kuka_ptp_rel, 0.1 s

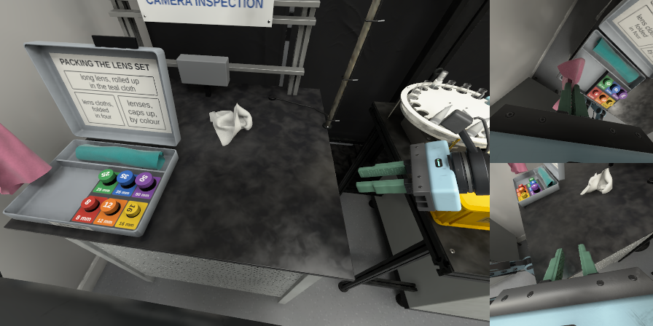R joints 115 73 -89 124 113 -41 -35, 464 -189 142, 24 75 -62, 95 -30 0, 28. L joints 154 79 -99 82 93 -115 27, 427 590 269, 0 0 -100, 41 -91 0, 4. Torso joints 367. Base. Head 8 50. Camera 205 11 464, 64 9 -77, 14 -99 0

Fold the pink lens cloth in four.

L: PTP_REL {A1 -0.08, A2 0.17, A3 0.00, A4 0.32, A5 0.04, A6 0.09, A7 0.17}
L: GRIP(0.0)
